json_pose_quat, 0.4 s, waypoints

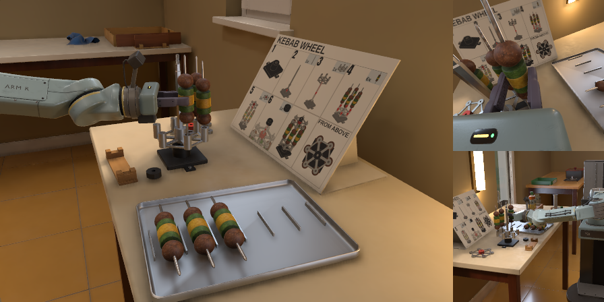R 412 -455 170, -31 -95 1, -95 31 -1, 32. Base. Camera -280 -243 390, 83 -37 -42, -41 -91 1
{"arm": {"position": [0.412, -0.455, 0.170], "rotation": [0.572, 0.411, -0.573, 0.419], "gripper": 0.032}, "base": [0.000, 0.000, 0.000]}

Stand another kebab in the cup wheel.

{"arm": {"position": [0.412, -0.455, 0.150], "rotation": [0.573, 0.412, -0.572, 0.418], "gripper": 0.000}}
